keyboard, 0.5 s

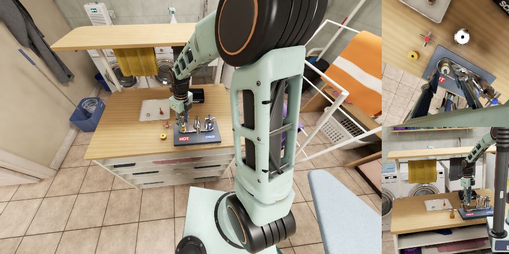R -43 542 444, 0 100 0, 65 0 76, 39. Camera 645, 0 80 60, 100 0 0

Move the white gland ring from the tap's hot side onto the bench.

> f5 x17
